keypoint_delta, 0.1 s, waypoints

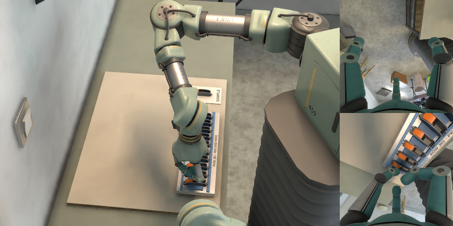R 45 1214 963, 0 100 0, 100 0 -10, 9, tips 0 1 147, 16 9 109, -16 10 109. L 49 1007 496, 0 100 0, -31 0 95, 142, tips 0 82 147, 71 -41 147, -71 -41 147. Base. Camera 2113, -1 71 70, 100 1 0

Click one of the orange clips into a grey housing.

R500506500495500500504500500t500499500i500500500m500500500 L500500500 B501500500
